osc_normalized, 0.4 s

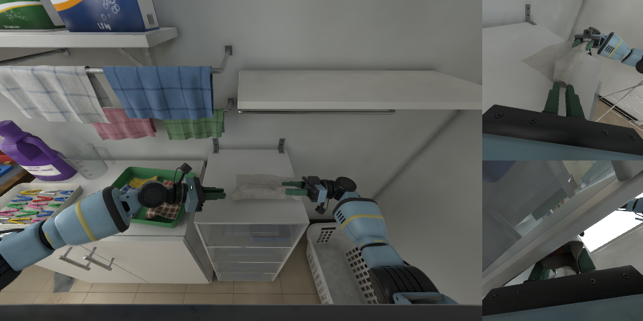R 519 -169 916, 0 100 3, -92 -1 39, 41. L 483 70 933, 30 -86 -42, -92 -37 12, 13. Base. Head 0 43. Camera 152 0 1397, 73 0 -68, 0 -100 0

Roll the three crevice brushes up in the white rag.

[0.011, 0.001, 0.040, -0.005, 0.302, 0.012, 0.41, 0.000, 0.000, 0.000, 0.000, 0.000, 0.000, 0.77, 0.000, 0.000, 0.000, 0.000, 0.000]
